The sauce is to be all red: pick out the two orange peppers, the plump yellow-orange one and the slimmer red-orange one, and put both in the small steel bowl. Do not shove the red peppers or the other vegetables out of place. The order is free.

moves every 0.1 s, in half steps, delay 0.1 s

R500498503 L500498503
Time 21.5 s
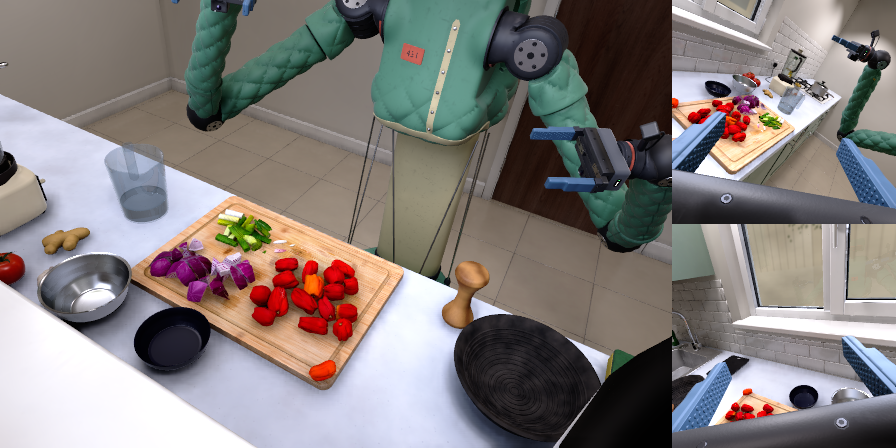C538 R448554468502507400401490497110e414658577 L596597430400507503502475597110e707683495

L484504500499500499500
L463512498499500496500
R498498504 L442520492498500489500
L425530491497498479500
L418536489498498470500
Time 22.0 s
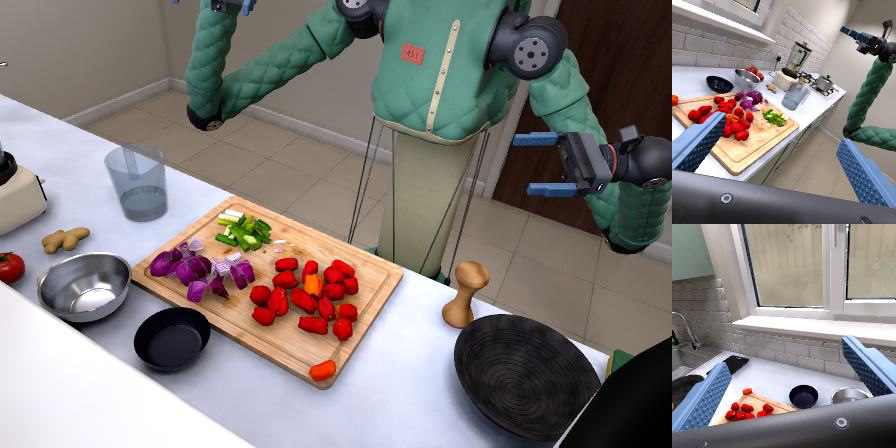C538 R448554468502507400401490497110e414658577 L589600428401511504501476597110e707681491

L413538489496498466500e510424406
L411540488495498464500e492424398
L416538486495498464500e469440399
L416538486494498463500e422478403
L414540488494498463500e399492408
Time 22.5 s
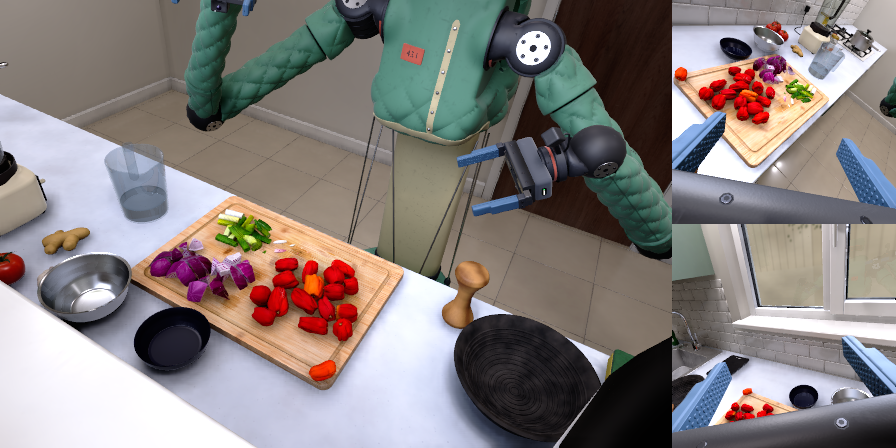C538 R448554468502507400401490497110e414658577 L563612424410543501492481598110e707663468

L411540488497498463500e399482408
L414540488495496461500e400472412
R501496504 L417540488494496463500
L418542489495498464500
L420544488497498463500
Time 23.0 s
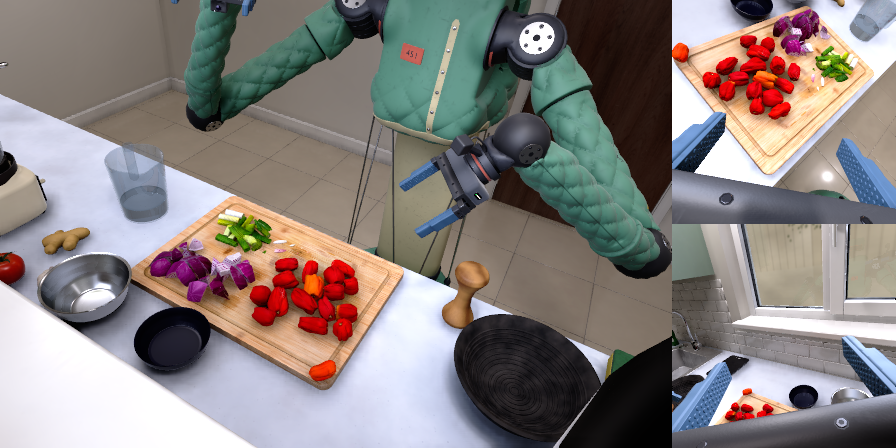C538 R448554468502507400401490497110e414658577 L540624420430571497485489598110e681658445

L420546485494498463500
L421546487495498464500e391470447
L423548488495498467500e399470456
L426546488496500474500
L433544490498500486500
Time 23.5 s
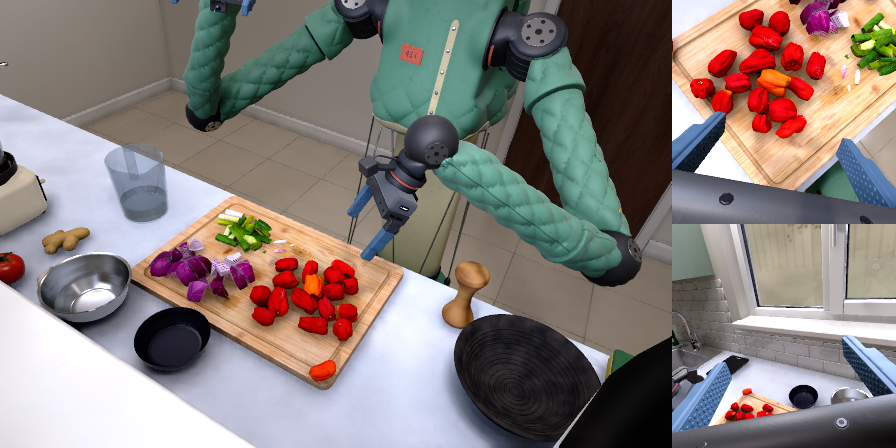C538 R448554468502507400401490497110e414658577 L517638416457590493482499598110e653651430

L442538492
L456530493
L472518495
hold
hold
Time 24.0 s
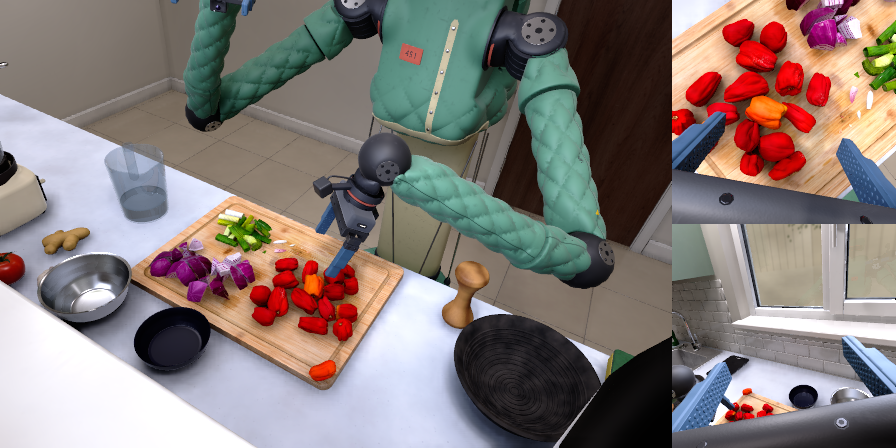C538 R448554468502507400401490497110e414658577 L505647414460591493482500598110e639652429

hold
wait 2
L506496500
L507494502
R504496502
hold
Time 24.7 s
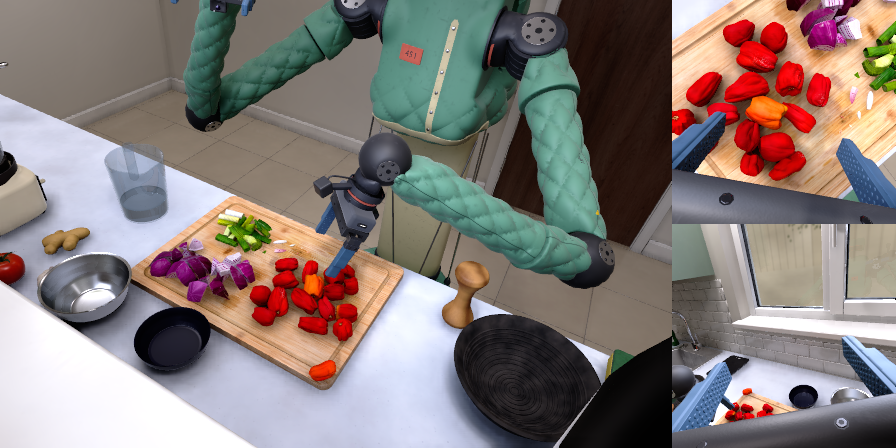C538 R448554468502507400401490497110e414658577 L505646414460591492481500598110e640652429

hold
L499506493501506489468
L497514484501510477460
L495516483503512470460
R501498501 L497516487503514470461e456454475
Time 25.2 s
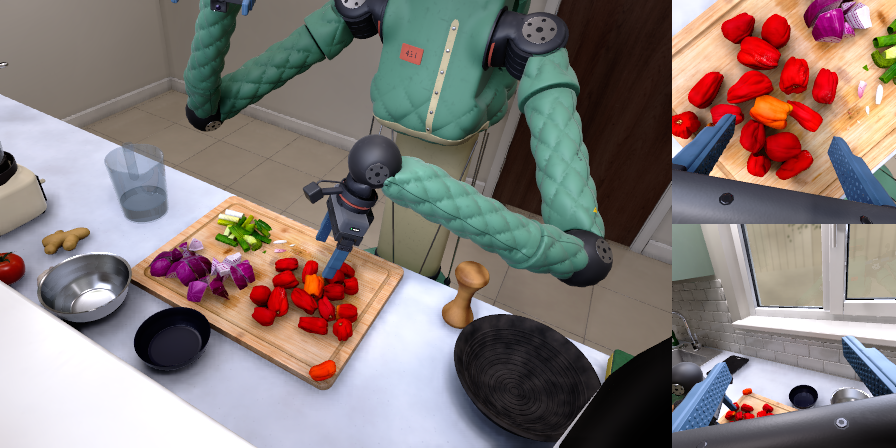C538 R448554468502507400401490497110e414658577 L505649412470595495486501599081e636649427

L498516489503514470500e464438468
R505496503 L502516487503514470500e468430467
L504520489503512473500e468436473
L502522490501510477500e470444478
L502522493501506486500e480462486
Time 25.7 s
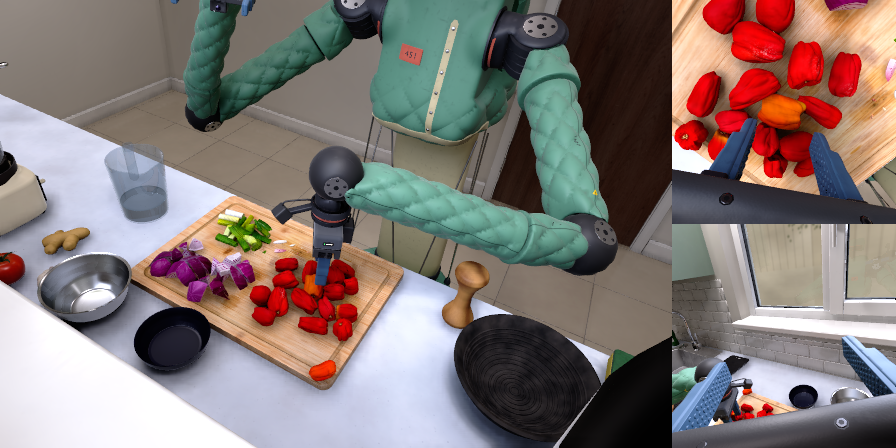C538 R448555468502507400401490497110e414658577 L504655408496600500499500600053e628634420

L502518496e491480492
L503510500e496494498
hold
hold
hold
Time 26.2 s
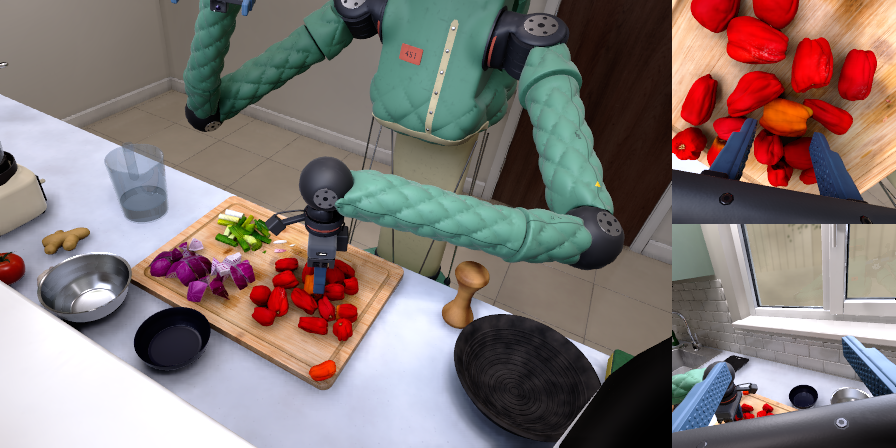C538 R448555468502507400401490497110e414658577 L504658408500600500501500600053e627628418

hold
hold
L503500500
L503502500e495492497
L503506503e498482494
L504506502e498482494
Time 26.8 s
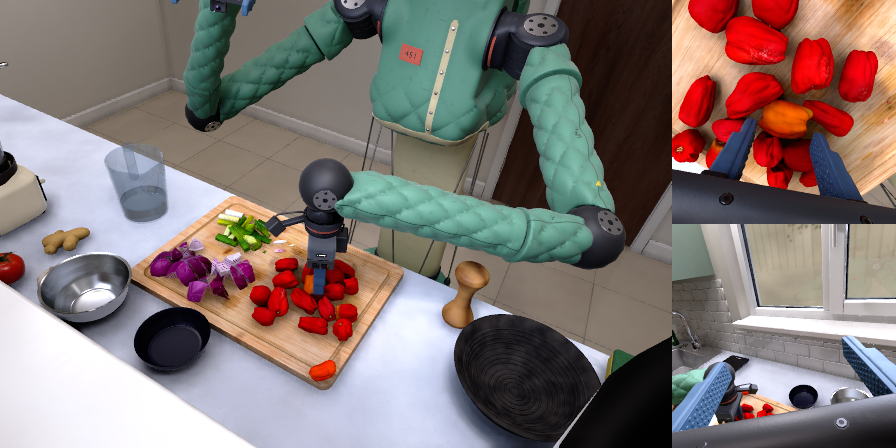C538 R448555468502507400401490497110e414658577 L503659408500600500501500600053e627627417

L501506501e495490497
L501508501
L501508501
L503508500
L504508502
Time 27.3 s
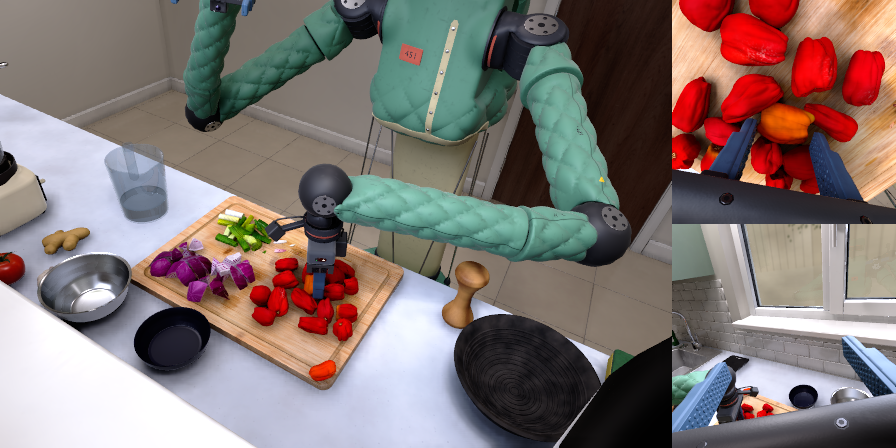C538 R448555468502507400401490497110e414658577 L503662408500600500501500600053e628624416

L504508502
hold
L501500501
L501498501500500500495
hold
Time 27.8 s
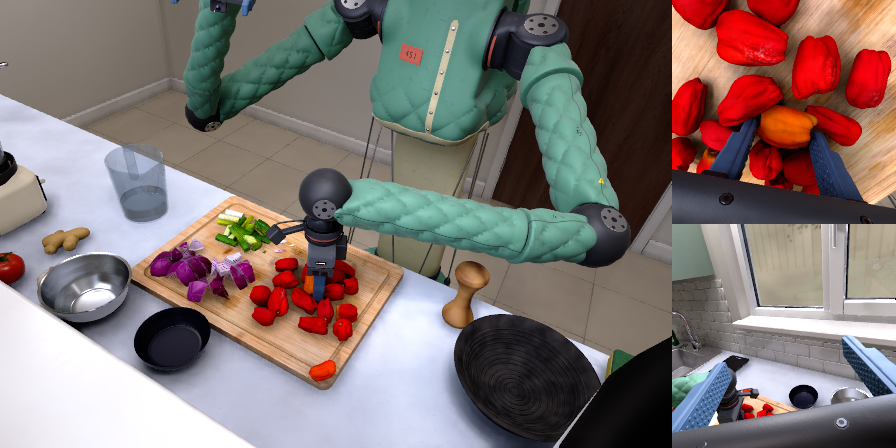C538 R448555468502507400401490497110e414658577 L503664408500600500501500600053e629625417

hold
hold
hold
L503496500501500501495
hold
hold
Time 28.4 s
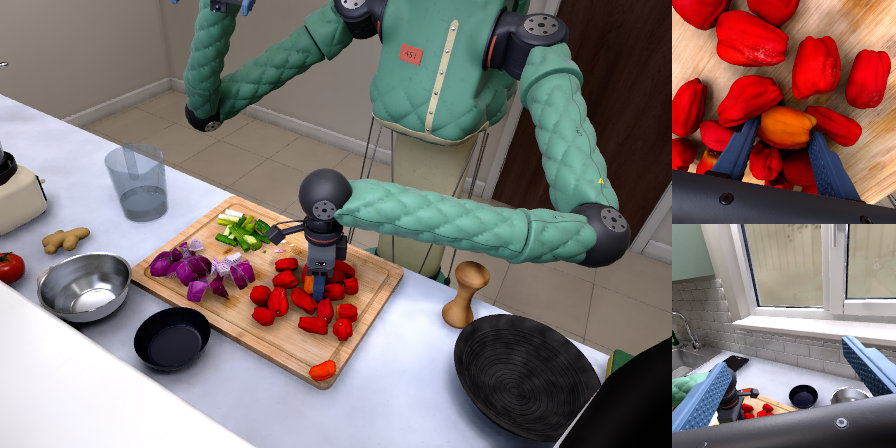C538 R448555468502507400401490497110e414658577 L503664408500600500501500600050e629625417

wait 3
L503498503
hold
L501498501
hold
hold
L503476500
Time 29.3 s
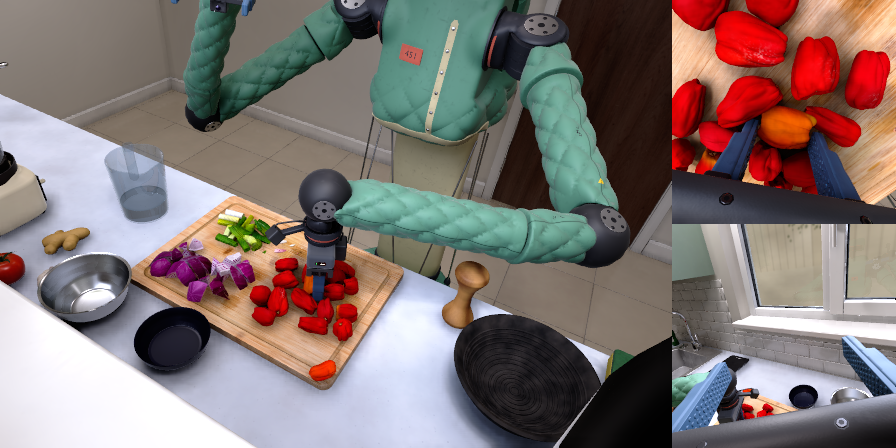C538 R448555468502507400401490497110e414658577 L503664408500600501501499600050e629626417

L501452501
L493432501
L479426500e464448486
L448432495500500503500e444434485
L418450489498498507500
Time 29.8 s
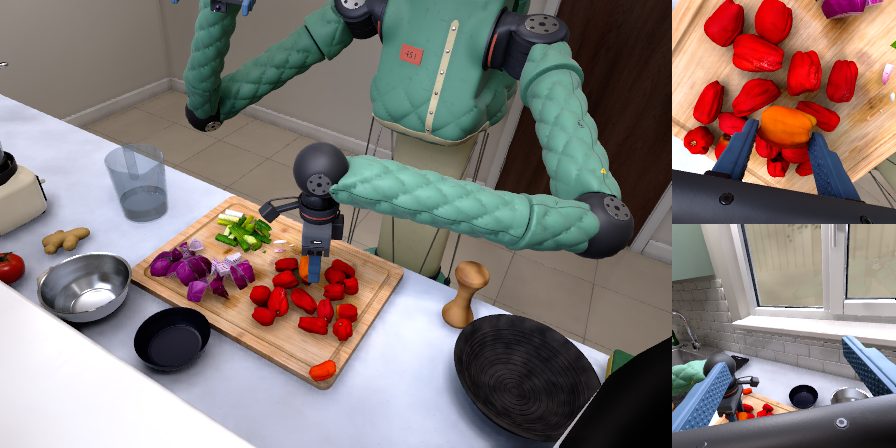C538 R448554468502507400401490497110e414658577 L499650408500600500501500600050e625618415

L397470490498494513500
L389486489498492515500
L390492488497492518500
L390492488496492520500
L392492489496492520500
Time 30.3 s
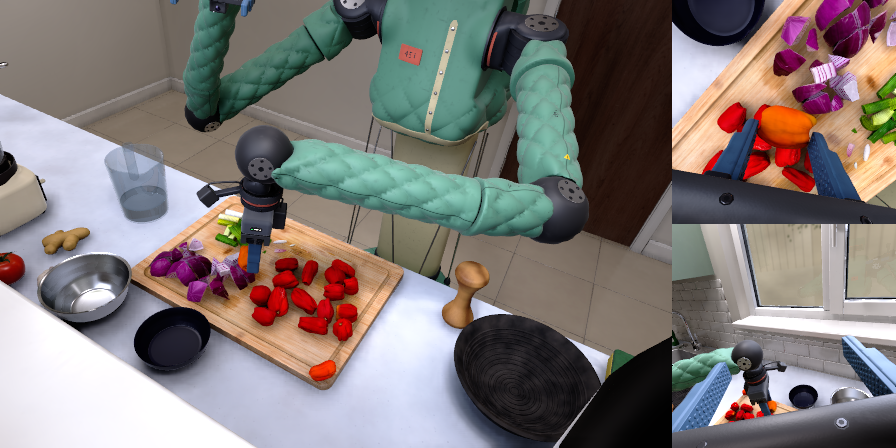C538 R448555468502507400401490497110e414658577 L470645404488599499495500600050e604612416

L389492489497492518500
L390492488497492518500
L387492488496492520500
L389494486496492520500
L390498488496492520500
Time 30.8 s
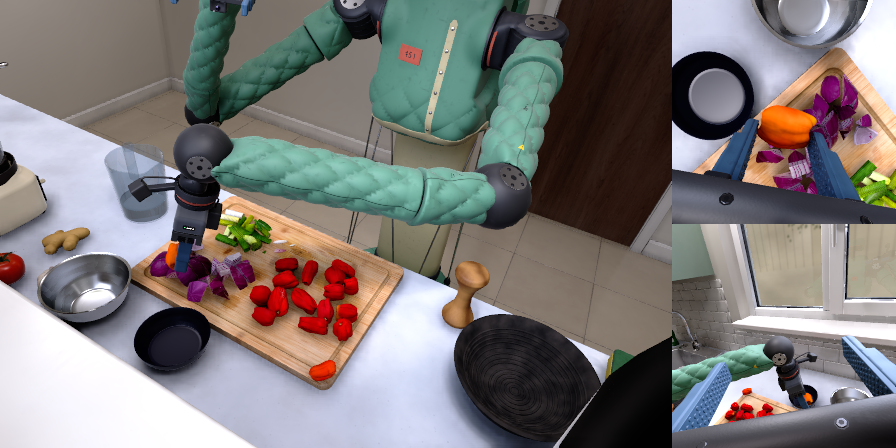C538 R448555468502507400401490497110e413658577 L439643401473596496488500599050e581611422

L390502488497492518500
L393506488496492517500
L404508489496494514500
L414512491496496511500
L431512492
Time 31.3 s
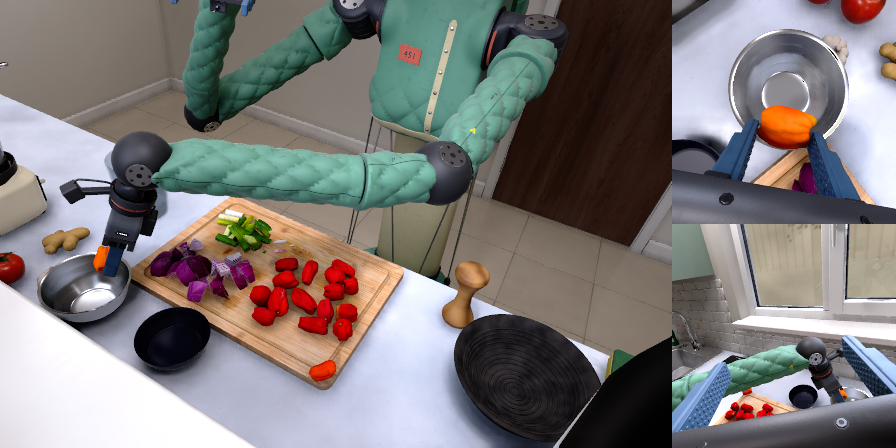C538 R448555468502507400401490497110e413657577 L410645398461592493482500598050e557608434

L449510494
L476504497
hold
hold
hold
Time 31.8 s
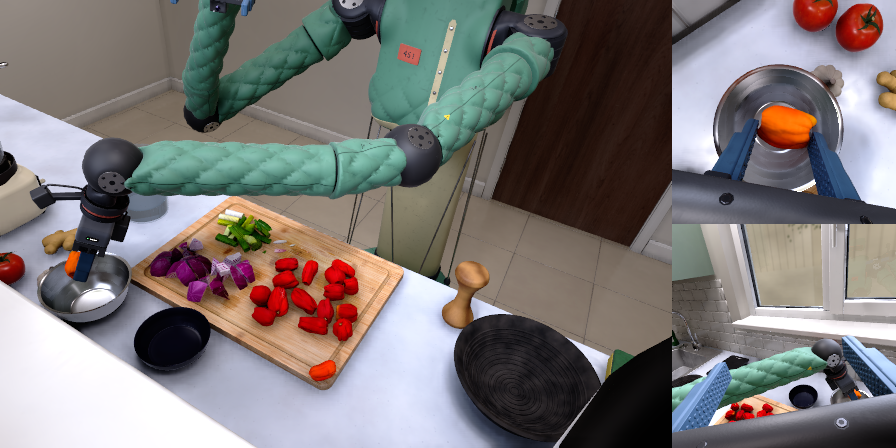C538 R448555468502507400401490497110e413657576 L401648397459591492481501598050e544605443

L497516500
L492536499
L490552498
R503496500 L495554497
L499548499501500501500
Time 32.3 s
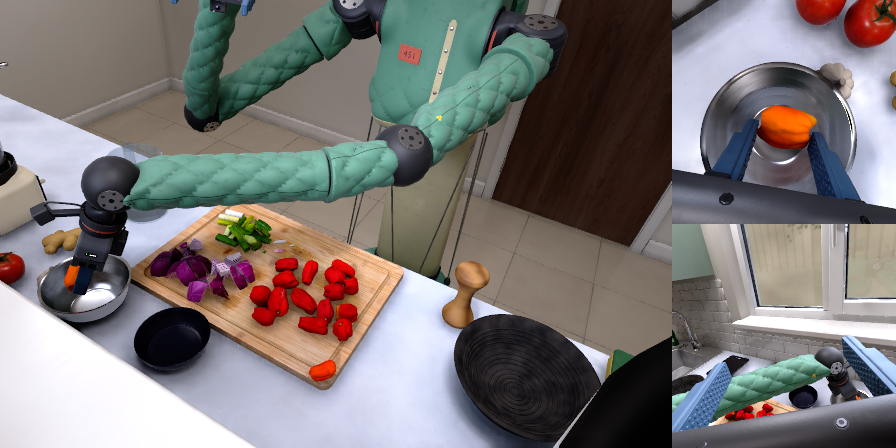C538 R448555468502507400401490497110e413657577 L398657396459591492481500598050e541607446

L501542501
L505530503
L505518503499500501511
L505506503
hold
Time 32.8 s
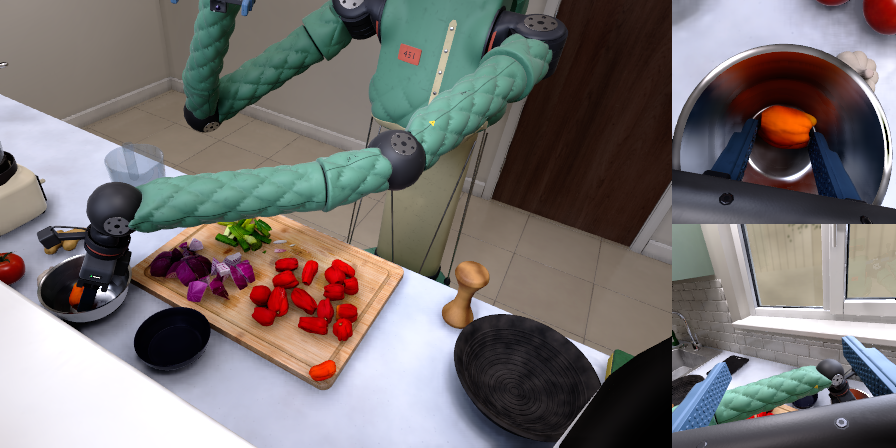C538 R448554468502507400401490497110e413657576 L398667395458591492481500598061e539612449

hold
hold
hold
hold
L507470502
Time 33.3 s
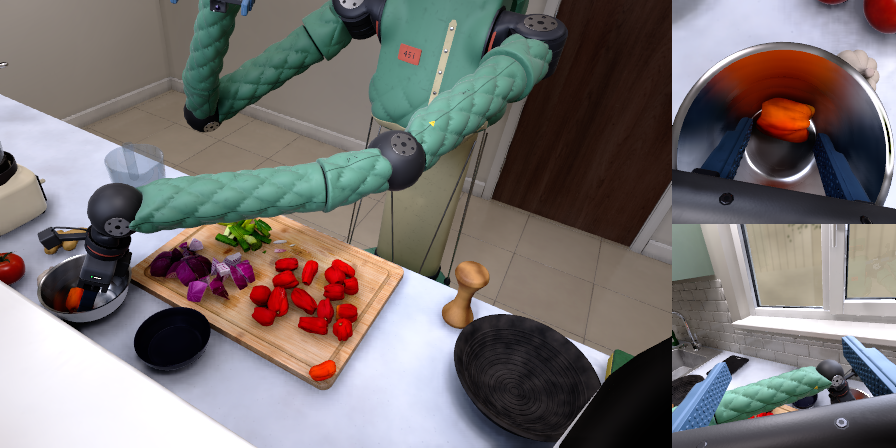C538 R448555468502507400401490497110e413657576 L398667396458591492481500598061e539612449

L507442502
L508418501
L515406502
L539406495500498500500e512478484
L565418485500496500500e540490464
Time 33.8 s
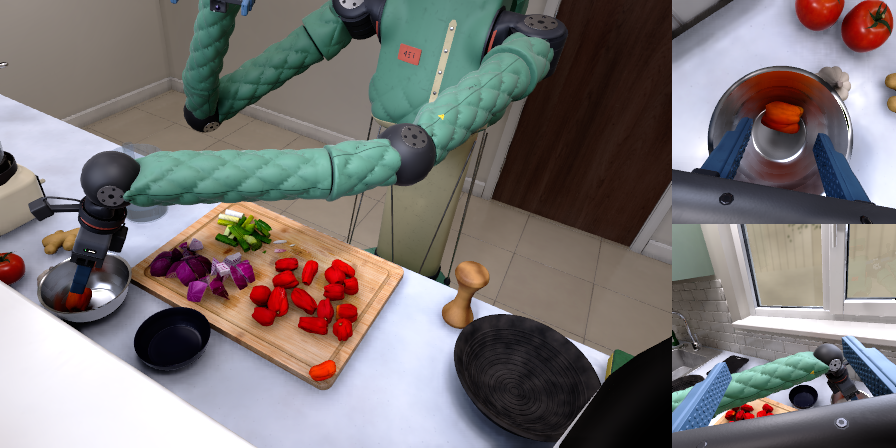C538 R448555468502507400401490497110e413657576 L400650395458591492481500598061e542606445

L589452480501494501500e565510450
L604478475501492501500
L612496473501490499500
L609498475501490499500
L609500478500490500500
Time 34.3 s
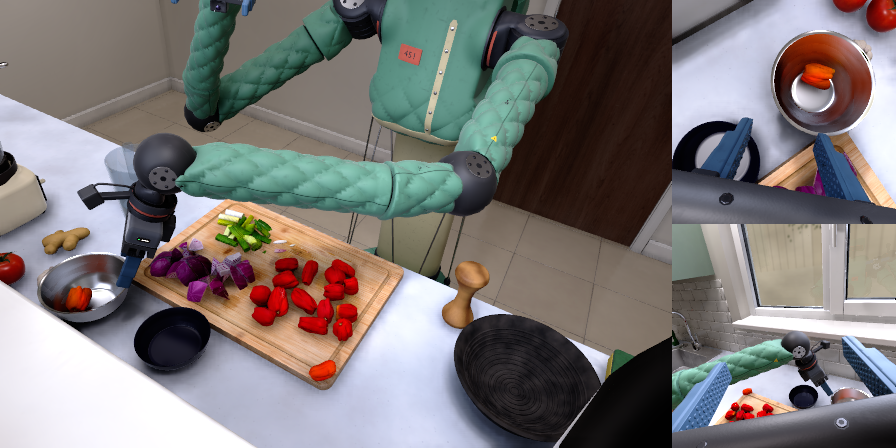C538 R448554468502507400401490497110e413657577 L425641389459590489474500597061e567609428

L612500476500488500497
L615500473500488500500
L613502474503490500500
L613504474503490500500
L611502474500488500497
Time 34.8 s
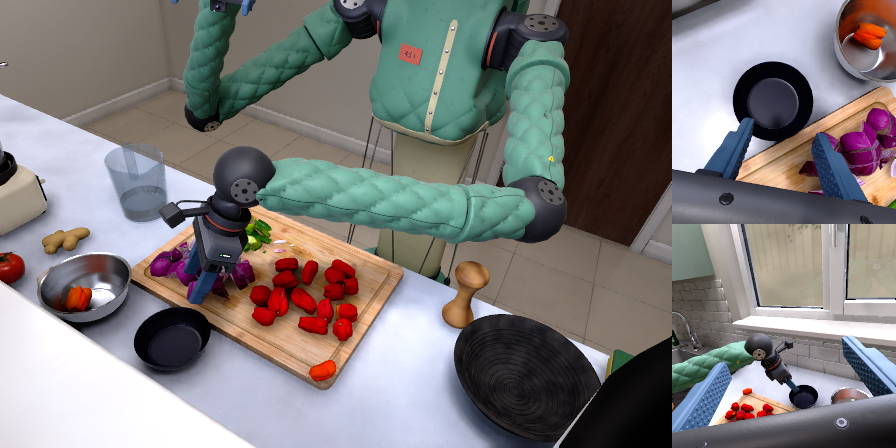C538 R448554468502507400401490497110e413657577 L454641382459590485464500593058e596614418

L611502474500488500500
L611504474501490499500
L613506474501490499500e584520498
L612506476500488500500
L609510475500488500500
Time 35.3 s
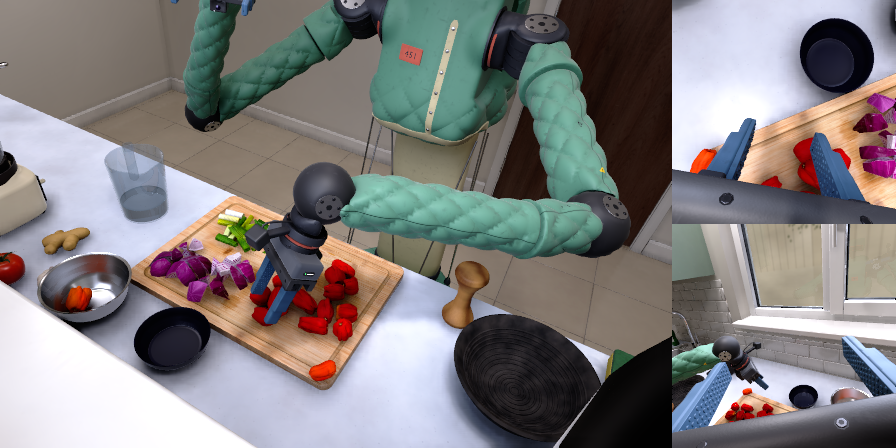C538 R448554468502507400401490497110e413658577 L484643375461590480454500589055e624617415

L606508475500490500500
L601510478501494501500
L588508481501496501500
L573506483
L553504490
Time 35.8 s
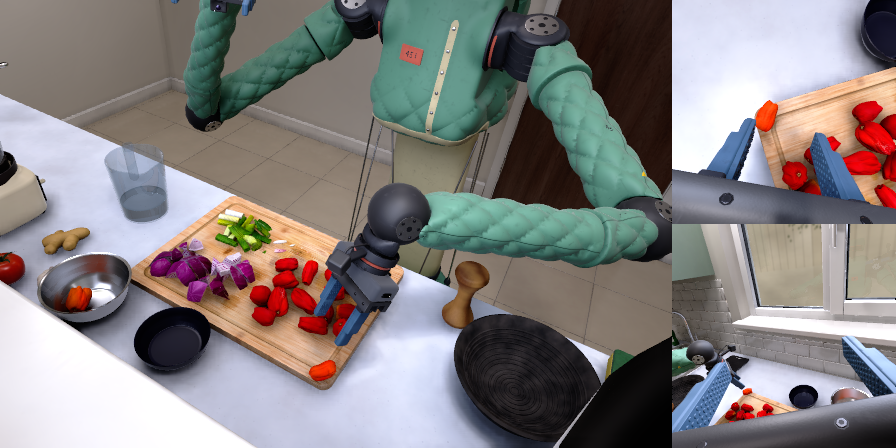C538 R448554468502507400401490497110e413658577 L510645368462590477448499585055e648620416

L529502496
hold
hold
hold
L501496501
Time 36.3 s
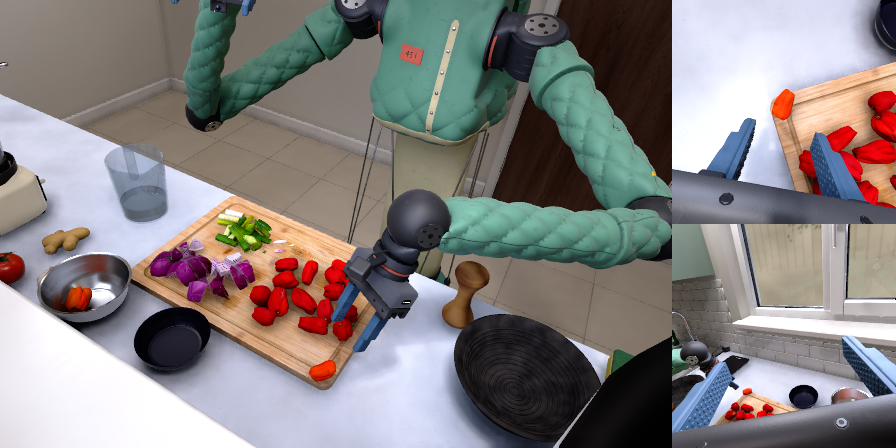C538 R448555468502507400401490497110e414658577 L515646367462590478448499585055e655620417

hold
L501496501
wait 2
L489514494499500499495
L477532486
L471548483500500500495
L473552481
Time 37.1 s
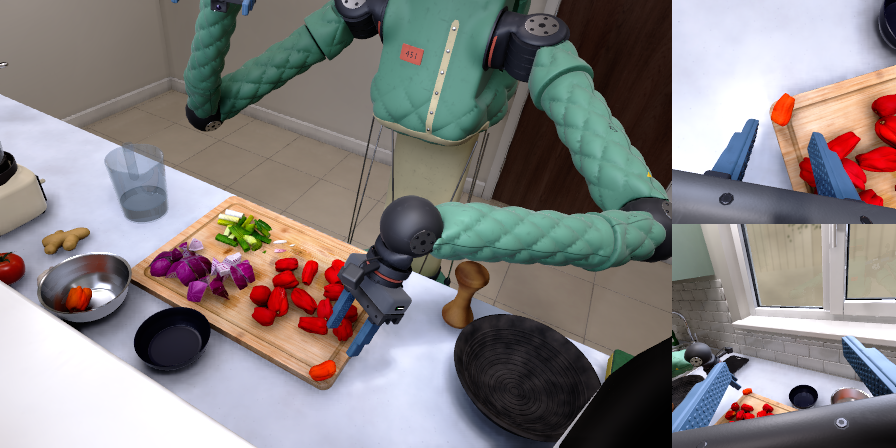C538 R448554468502507400401490497110e413658577 L512650365463590477448500586050e651621417

L478552487500500500495
L486544494
L493534495
L497526497
L500512500
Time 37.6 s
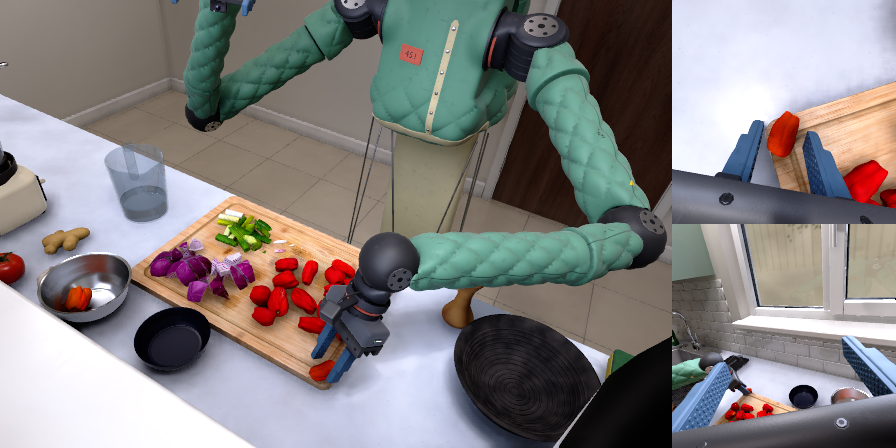C538 R448554468502507400401490497110e413658577 L507663362463590478448500585040e646626418

hold
hold
L501496501499500501495
hold
hold
L503498503500500500495
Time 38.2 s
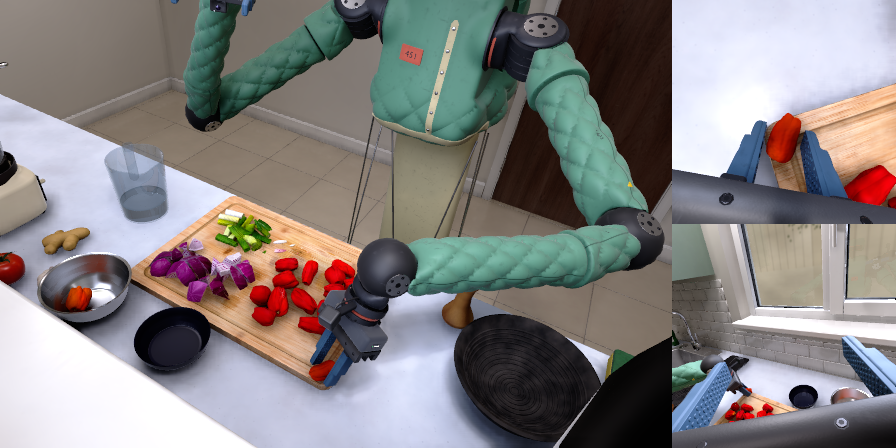C538 R448554468502507400401490497110e413658577 L506665361462590477448500586035e646627418

hold
L501496501500500500495
hold
L501496501500500500495
hold
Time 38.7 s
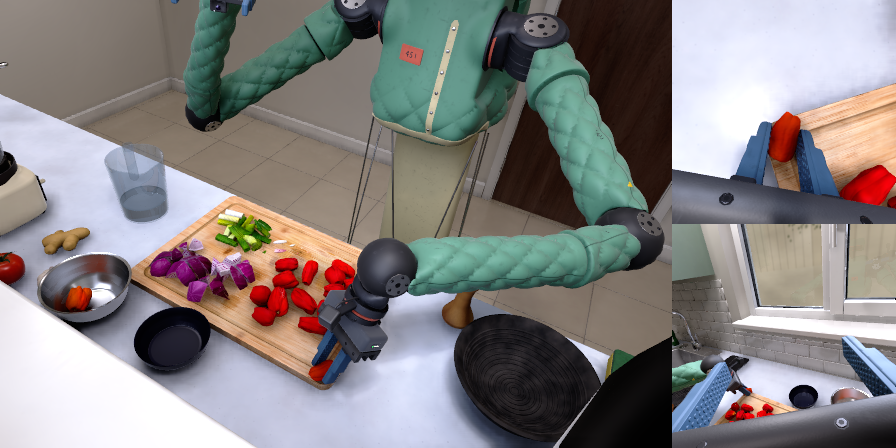C538 R448554468502507400401490497110e413658577 L506665361462590477448500586026e646627418

L501498501500500500495
hold
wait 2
L501476501
L501454501
L498432504
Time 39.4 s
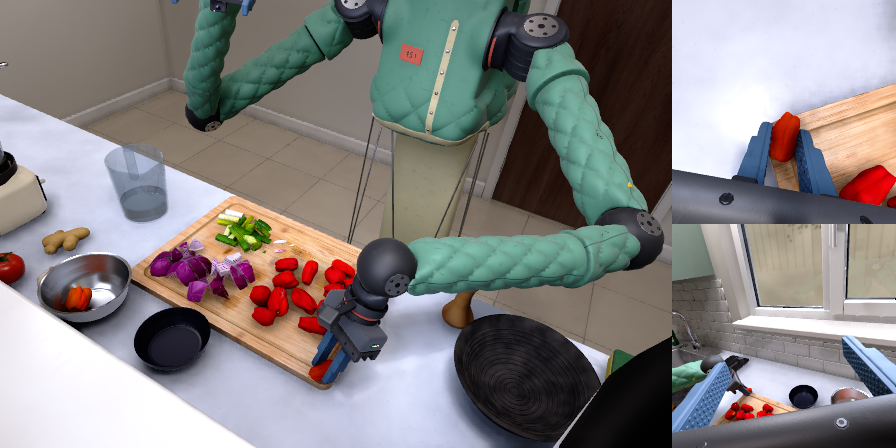C538 R448555468502507400401490497110e413658577 L506664361463590477448500586025e645627418

L488422508
L461424516
L435440526
L412462533
L403482535
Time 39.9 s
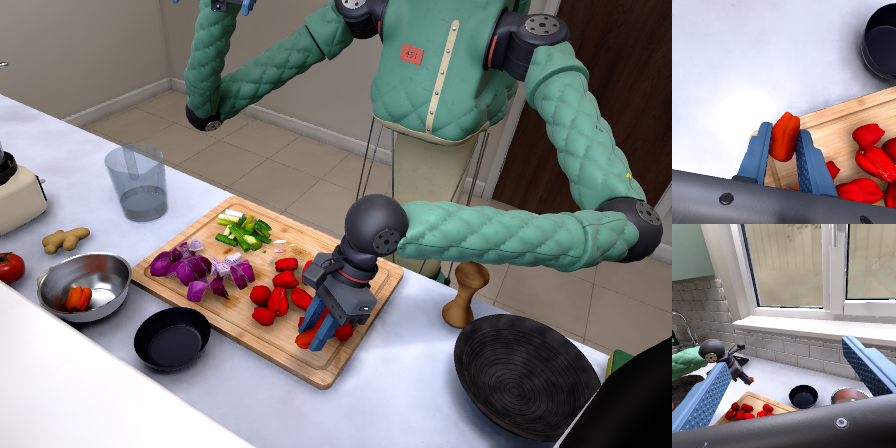C538 R448554468502507400401490497110e413658577 L500648364462590477448500586025e637620415

L401494537
L401492539500500500500
L404490540
L401492539
L401494539500500500500
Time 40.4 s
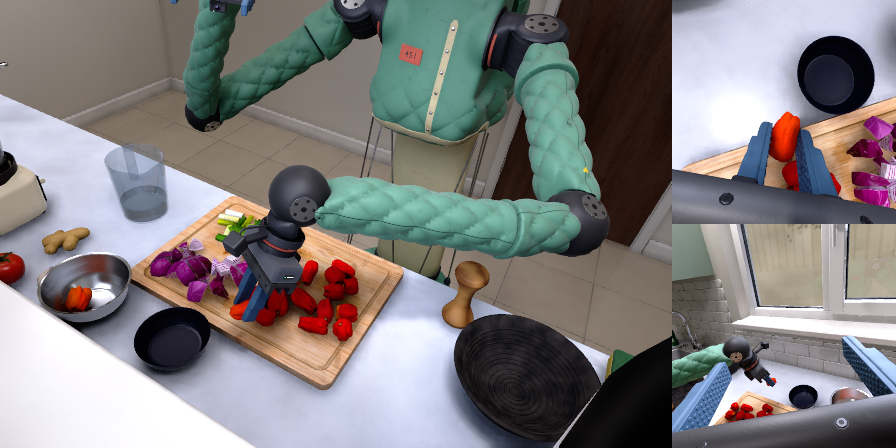C538 R448555468502507400401490497110e413658577 L471644374463590478448500586025e613618416

L400492538
L401492537
L401494539
L403496538
L403498538500500500500
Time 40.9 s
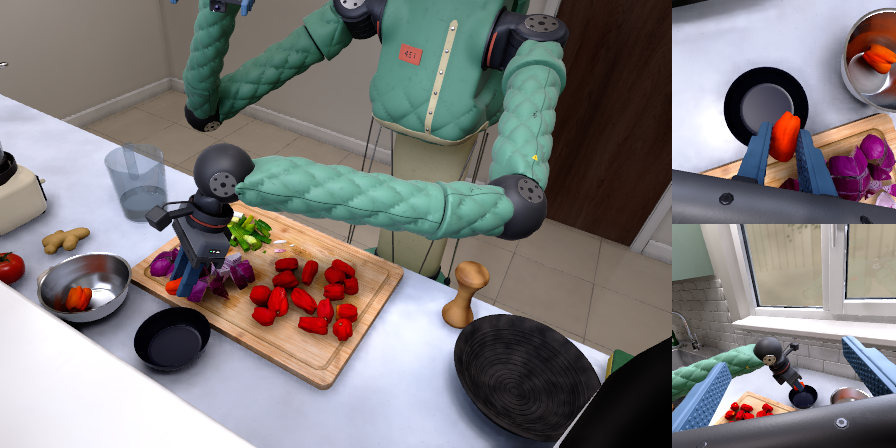C538 R448555468502507400401490497110e413657577 L443643385464591478448500586025e586615421

L403504538
L403508538
L411510536
L422510532
L441510523
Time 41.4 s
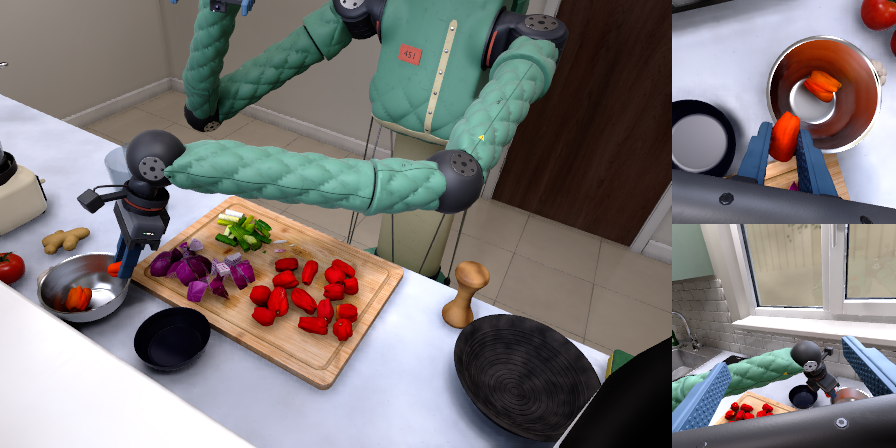C538 R448555468502507400401490497110e413657577 L416646395464591479448500586025e560610433

L455508519
L480502510
hold
R506496500
L504496502500500500500
